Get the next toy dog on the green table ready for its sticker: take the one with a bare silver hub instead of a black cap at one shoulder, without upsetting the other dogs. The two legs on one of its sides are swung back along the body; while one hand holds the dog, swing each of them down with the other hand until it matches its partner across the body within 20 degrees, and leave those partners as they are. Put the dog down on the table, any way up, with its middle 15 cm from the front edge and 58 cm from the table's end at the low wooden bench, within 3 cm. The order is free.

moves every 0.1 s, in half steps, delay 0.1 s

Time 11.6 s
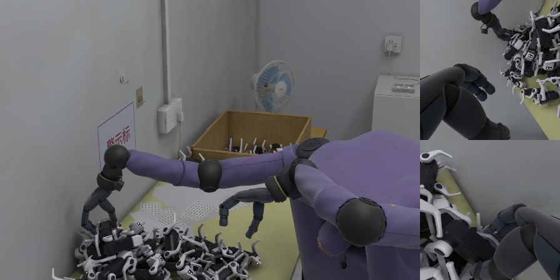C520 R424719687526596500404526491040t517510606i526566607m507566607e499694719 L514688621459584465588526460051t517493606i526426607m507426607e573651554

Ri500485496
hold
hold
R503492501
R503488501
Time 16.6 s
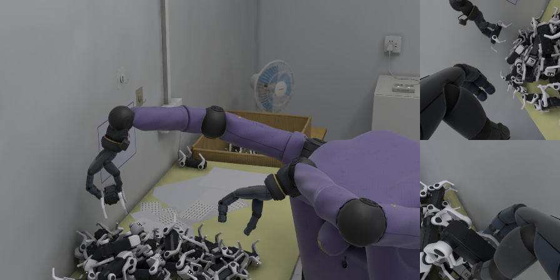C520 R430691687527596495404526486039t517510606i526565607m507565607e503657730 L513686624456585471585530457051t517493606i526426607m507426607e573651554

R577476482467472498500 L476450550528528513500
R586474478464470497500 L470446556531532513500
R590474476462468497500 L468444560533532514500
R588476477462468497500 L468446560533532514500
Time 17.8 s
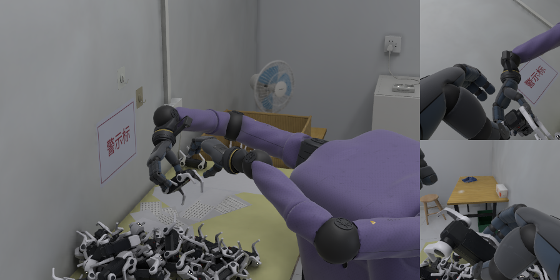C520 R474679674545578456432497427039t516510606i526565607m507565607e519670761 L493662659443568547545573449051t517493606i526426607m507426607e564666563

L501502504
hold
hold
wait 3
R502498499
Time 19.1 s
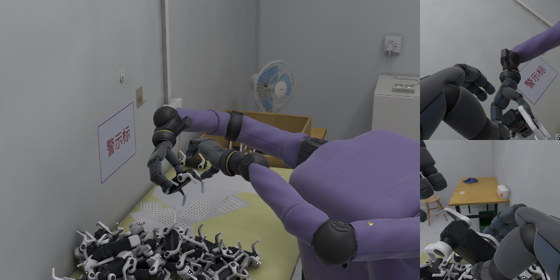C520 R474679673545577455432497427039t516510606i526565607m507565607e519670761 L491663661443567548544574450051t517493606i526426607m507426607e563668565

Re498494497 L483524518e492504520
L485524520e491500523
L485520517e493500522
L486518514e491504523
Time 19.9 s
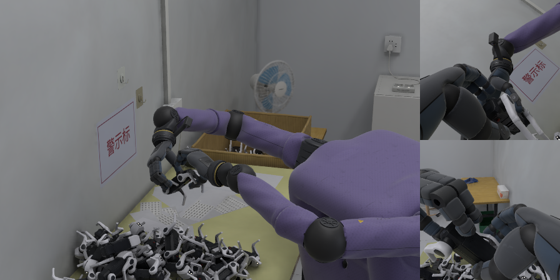C520 R474679673545577455432497427039t516510606i526565607m507565607e519670761 L483673667441566547544575451051t517493606i526426607m507426607e560671573

L496506505i500512500m500512500e497504509
Lt500489500i500512500m500512500e499502506
Lt500501500i500503500m500502500
Lt500495498i500503498m500500499
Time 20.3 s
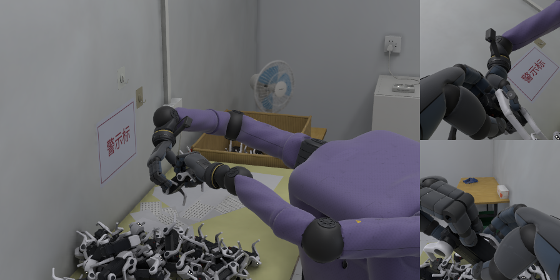C520 R474679673545577455432497427039t516510606i526565607m507565607e519670761 L482674668441566547545575451027t517483606i526440607m507440607e559672575

Rt502519498i500487497 Lt501483495i500509496m500503498
Lt503471491i500517493m500508497
Lt503473491i500518493m500508497
Lt503471490i500521492m500512497
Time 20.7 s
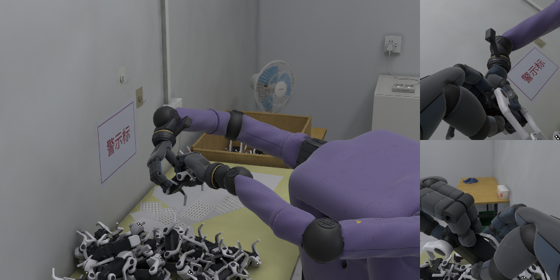C520 R474679673545577455432497427040t517510606i526564607m507564607e519670761 L482674668441566547545575451024t517480605i526440606m507440606e559672575

Li500521491
hold
Lt503470489
hold
hold
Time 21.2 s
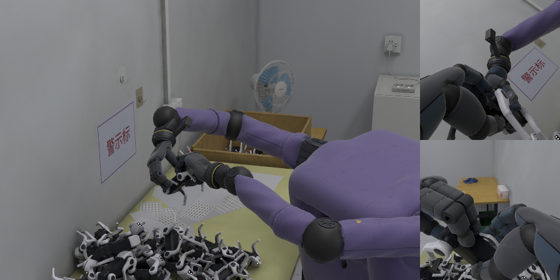C520 R474679673545577455432497427040t517509606i526564607m507564607e519670761 L482674668441566547545575451023t517481605i526442606m507442606e559672575

hold
L503494501
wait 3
Rt500510499i500494498m500497499
Rt501500500i500501500m500501500
Rt500498500i500502500m500502500
Rt500496500i500504500m500504500
Rt500493500i500510500m500510500
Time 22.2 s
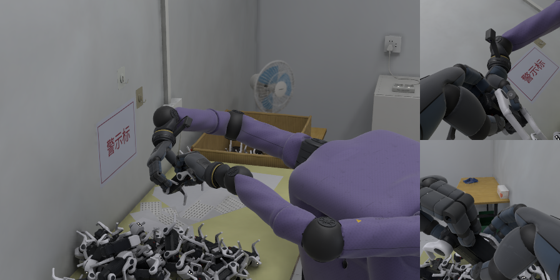C520 R474679673545577455432497427043t517508606i526566607m507566607e519670761 L482674669442566547545575451023t517481605i526442606m507442606e559671575

Rt500494500i500508500m500510500 L503498498
Rt500499500m500506500
Rt500502500
R503494501t500492500i500511500m500511500
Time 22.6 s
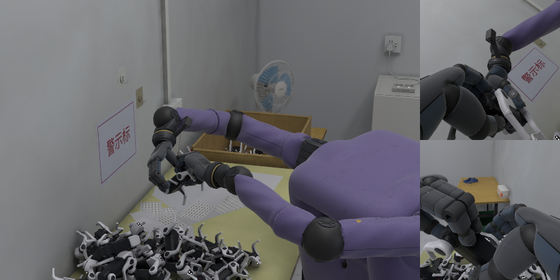C520 R474679673545577455432497427057t517503606i526575607m507575607e519670761 L482674668441566547544575451023t517481605i526442606m507442606e559671575

R499490503
R496484505
R494476509
R490474507
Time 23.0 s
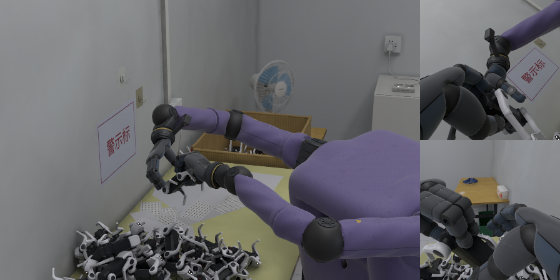C520 R473677674545577455432497427075t517495606i526585607m507585607e519669761 L482674668441566547544575451023t517481605i526442606m507442606e559672575

R484476498503498501500
R479482483504498502500
R474488469505498504500
R471492464508496504500
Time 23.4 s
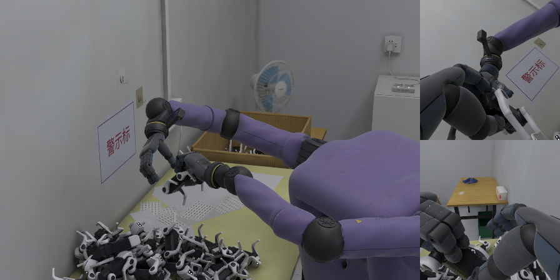C520 R468673673545578457433498426076t517494606i526585607m507585607e516667757 L482674668441566547545575451023t517481605i526442606m507442606e559672575

R472496461508496504500
R477498462505498504500
R483500468504500502500
R490502478
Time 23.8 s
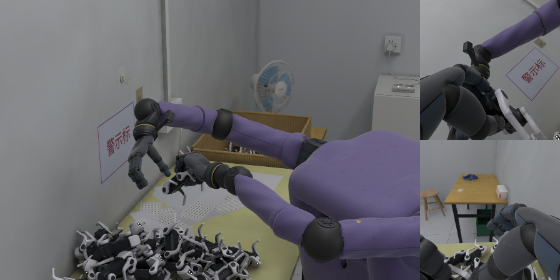C520 R462673665544581462435500424076t517494606i526586607m507586607e509664748 L482674668441566547545575451023t517481605i526442606m507442606e559672575

R497504488501500502500
R501502494e494494492
hold
R503496498
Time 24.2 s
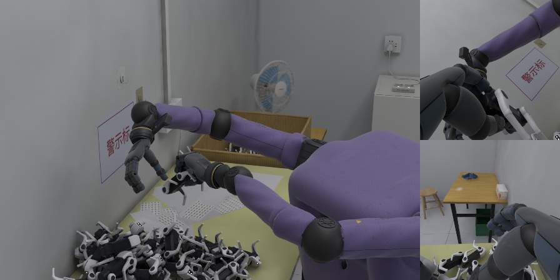C520 R460675663544582463435500424076t517494606i526586607m507586607e508663745 L482674668441566547544575451023t517481605i526442606m507442606e559672575

hold
hold
R508502494
R511506491
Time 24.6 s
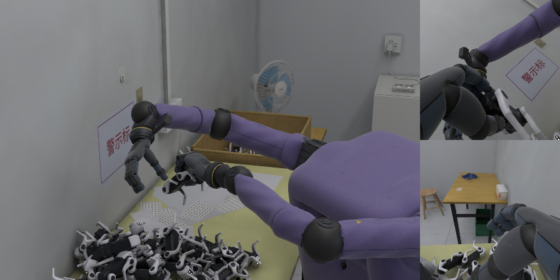C520 R460674662544582463435500424076t517494606i526586607m507586607e508663745 L482674668441566547544575451023t517481605i526442606m507442606e559672575

R514510488
R518516483499498498500
R518520483501498497500
R518520483503496498500
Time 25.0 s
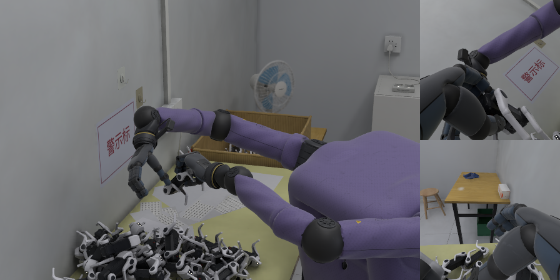C520 R463678660545581463436501423076t518494606i526586607m507586607e508664745 L482674668442566547545575451023t517481605i526442606m507442606e559672575

R516522484503494498500t499501500
R513524487505494497500
R508524490505494497500
R506524494503494498500
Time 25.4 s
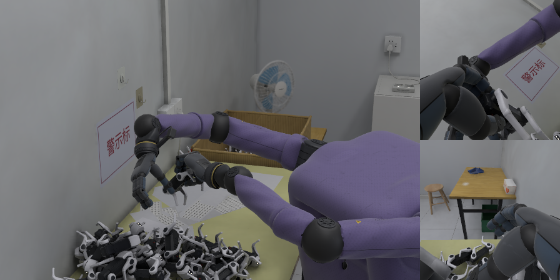C520 R465683657548581468439505421076t518494606i526586607m507586607e507665743 L482674668442566547545575451023t517481605i526442606m507442606e559672575

R502524496503496498500t498501500
R501518497503496498500
R499506496503496498500t497501499
R499494491503496498500 L504496499
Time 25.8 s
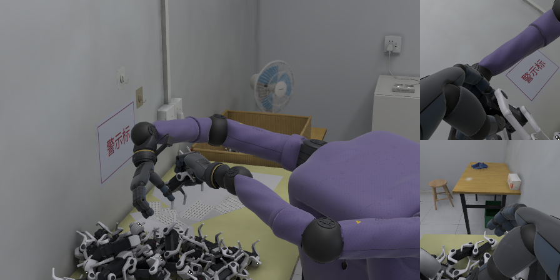C520 R465688656551581472442509419076t518494606i526586607m507586607e505667741 L482674668441566547544575451023t517481605i526442606m507442606e559672575

R498480482506492494500t498500500
R500466476509488492500t501499500
R513452472515482490500e485464431
R525440473517476486500
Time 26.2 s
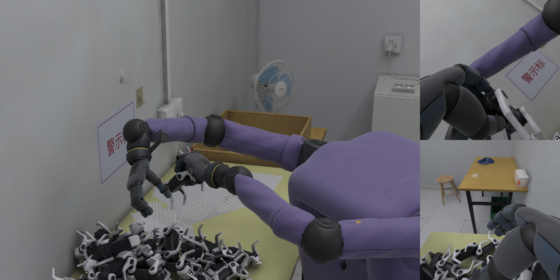C520 R465684652558579480448516416075t516495605i526586607m507586607e502665734 L482674668441566547545575451023t517481605i526442606m507442606e559672575

R534436475519474485500
R533442478520476484500
R533452488515482487500
R535468498512486492500
